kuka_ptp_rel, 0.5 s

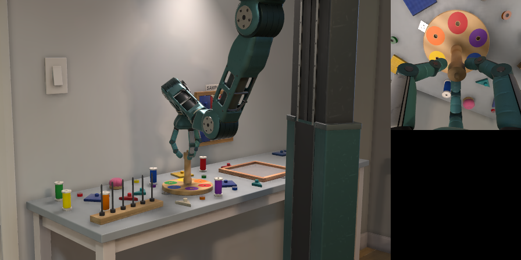R joints 70 22 95 -41 -104 -115, 160 -420 124, 0 0 -100, 86 51 0, 34, tips 0 -25 152, 22 13 152, -22 13 152. Torso joints 696. Base. Camera 650 1326 481, -28 -95 -15, -96 28 1

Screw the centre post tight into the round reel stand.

PTP_REL {A1 0.91, A2 -6.05, A3 10.43, A4 11.68, A5 11.08, A6 -23.47}
GRIP(65.8)
SET_thumb({thumb_x 0.0, thumb_y -12.8, thumb_z 0.2})
SET_index({index_x 10.4, index_y 5.8, index_z 0.0})
SET_middle({middle_x -11.3, middle_y 6.3, middle_z 0.2})
